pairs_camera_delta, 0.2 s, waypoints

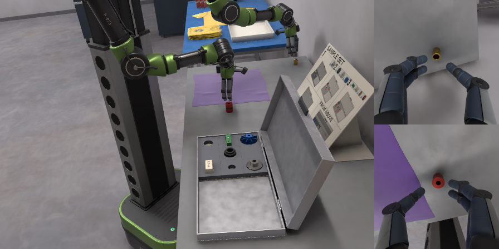R 182 -133 1484, 12 84 53, -27 54 -80, 46, tips 0 -32 145, 12 31 147, -12 31 147. L 575 -394 1820, 30 87 41, 52 -50 69, 37, tips 0 28 145, 12 -26 146, -12 -26 146. Base. Camera 778, -12 -84 -53

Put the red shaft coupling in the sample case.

R: position x=+0 y=+0 z=-1 grip=+1 thumb thumb_x=+0 thumb_y=+0 thumb_z=+0 index index_x=+0 index_y=+0 index_z=+0 middle middle_x=+0 middle_y=+0 middle_z=+0 | L: position x=+2 y=+0 z=+3 rotation rx=+0.3 ry=+0.0 rz=-0.2 grip=+1 thumb thumb_x=+0 thumb_y=-1 thumb_z=+0 index index_x=+0 index_y=+0 index_z=+0 middle middle_x=+0 middle_y=+1 middle_z=+0 | base forward=+0 left=+0 turn_left=+0.0
